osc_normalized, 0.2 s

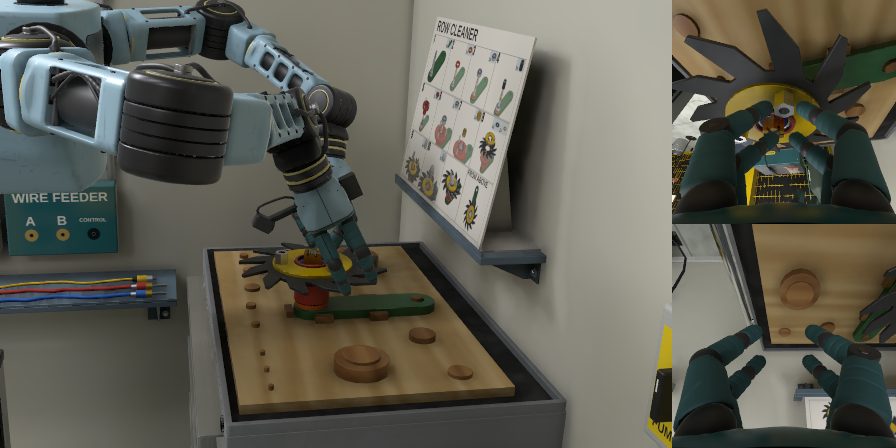R 450 -198 178, 42 0 -91, 0 100 0, 42, tips 19 -29 131, 19 29 131, -19 28 131, -19 -29 131. L 460 66 133, -10 -37 -92, 97 -26 0, 22, tips 19 20 131, 19 -19 131, -19 -13 129, -19 13 129. Base. Camera 217 -1198 563, 19 93 -30, 98 -19 4

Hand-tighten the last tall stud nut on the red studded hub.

[0.000, 0.000, 0.000, 0.000, 0.000, 0.000, 0.26, 0.000, 0.000, 0.000, 0.000, 0.000, 0.000, 0.000, 0.000, 0.000, 0.000, 0.000, 0.000, 0.027, 0.004, -0.004, 0.015, 0.002, 0.416, 0.60, 0.000, 0.000, 0.000, 0.000, 0.000, 0.000, 0.000, -0.006, 0.001, 0.000, 0.012, 0.001, 0.000, 0.000, 0.000]
